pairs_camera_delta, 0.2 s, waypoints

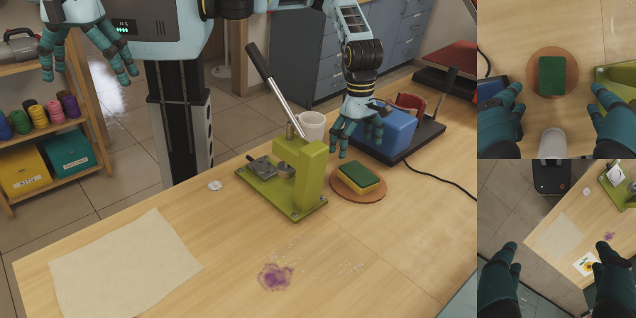R -246 -146 566, 1 79 62, 99 8 -11, 112, tips 19 -66 131, 19 66 131, -19 66 131, -19 -66 131. L 295 -37 859, 9 87 48, -89 29 -36, 99, tips 19 58 131, 19 -58 131, -19 -57 131, -19 58 131. Camera 620, -1 -79 -62

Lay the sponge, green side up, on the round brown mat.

R: position x=+0 y=+0 z=+0 rotation rx=-0.1 ry=+0.0 rz=+0.0 | L: position x=-6 y=-20 z=-12 rotation rx=+0.3 ry=-0.2 rz=+0.3 grip=+1 thumb thumb_x=+0 thumb_y=+0 thumb_z=+0 index index_x=+0 index_y=+0 index_z=+0 middle middle_x=+0 middle_y=+0 middle_z=+0 ring ring_x=+0 ring_y=+0 ring_z=+0
